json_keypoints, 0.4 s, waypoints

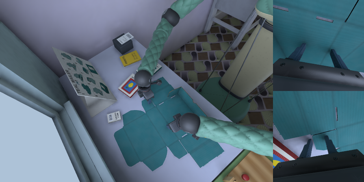R 773 -229 15, 2 10 -99, 14 98 10, 40. L 747 -16 17, -5 -34 -94, 99 -15 0, 79. Base. Camera 988 110 839, -21 -45 -87, -79 60 -12
{"right": {"points": [771.1, -241.6, 134.5, 768.8, -258.7, 12.0, 777.2, -199.7, 18.3]}, "left": {"points": [753.4, 24.9, 129.9, 796.4, -23.5, 17.3, 698.1, -8.5, 17.2]}, "base": [0.0, 0.0, 0.000]}

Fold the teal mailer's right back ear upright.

{"right": {"points": [773.0, -231.5, 138.5, 770.9, -248.1, 16.0, 779.1, -189.5, 22.3]}, "left": {"points": [748.7, 22.8, 113.8, 791.2, -25.3, 0.8, 692.4, -10.1, 1.4]}, "base": [0.0, -0.7, 0.000]}
